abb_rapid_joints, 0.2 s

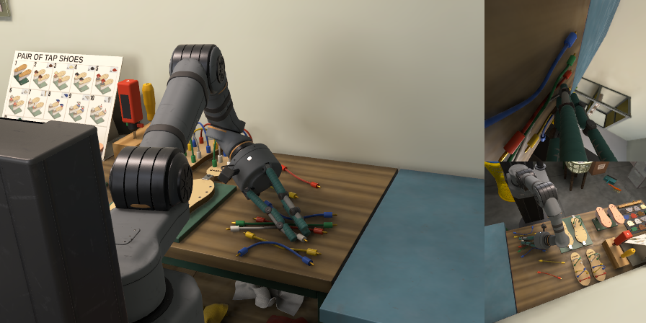R joints -12 -1 61 86 -72 105 -26, 492 -99 21, -46 -75 -47, 61 -65 44, 22. Torso joints 650. Base. Camera -457 -472 598, 82 42 -39, 43 -90 -6
MoveAbsJ [-11.8,-0.7,61.0,85.8,-72.4,104.7,-26.1], vmax, fine, tool0;
g_MoveTo 22.3;
Set_torso [650.4];
Set_base [0.0,0.0,0.0];

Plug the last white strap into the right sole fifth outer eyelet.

MoveAbsJ [-11.8,-0.7,61.7,85.3,-72.3,104.5,-25.9], vmax, fine, tool0;
g_MoveTo 12.3;
Set_base [0.0,-0.1,0.0];
